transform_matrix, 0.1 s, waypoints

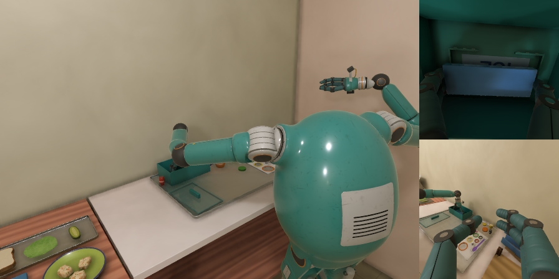R 388 -237 428, 60 80 -9, 79 -57 22, 24, tips 0 -21 145, 12 20 147, -12 20 147. L 522 458 27, 4 1 -100, 39 -92 1, 126, tips 0 83 140, 12 -80 143, -12 -80 143. Base. Camera -787 591 689, 92 -20 -35, -23 -97 -6
right matrix: -0.124 0.792 0.597 0.388 0.207 -0.568 0.797 -0.237 0.971 0.222 -0.093 0.428; gripper: 0.024; thumb: 0.000 -0.021 0.145; index: 0.012 0.020 0.147; middle: -0.012 0.020 0.147
left matrix: 0.919 0.393 0.039 0.522 0.393 -0.919 0.007 0.458 0.039 0.009 -0.999 0.027; gripper: 0.126; thumb: 0.000 0.083 0.140; index: 0.012 -0.080 0.143; middle: -0.012 -0.080 0.143
base: 0.000 0.000 0.000

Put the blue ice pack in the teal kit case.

right matrix: -0.124 0.795 0.594 0.389 0.204 -0.566 0.799 -0.236 0.971 0.220 -0.092 0.428; thumb: 0.000 -0.021 0.146
left matrix: 0.923 0.382 0.039 0.522 0.382 -0.924 0.013 0.458 0.041 0.003 -0.999 0.029; thumb: 0.000 0.064 0.148; index: 0.012 -0.066 0.148; middle: -0.012 -0.067 0.148
